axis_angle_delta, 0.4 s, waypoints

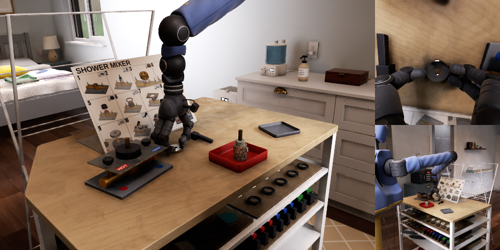R 772 -90 11, 1 2 -100, 7 100 2, 48, tips 0 -36 159, 15 35 160, -15 34 160. Camera 233 694 420, 50 -80 -33, -85 -52 -4

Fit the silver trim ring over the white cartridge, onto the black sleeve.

position: 0.0 -0.1 -1.1; gripper: 4.9; thumb: 0.0 0.0 0.0; index: 0.0 -0.1 -0.1; middle: 0.0 0.0 0.0
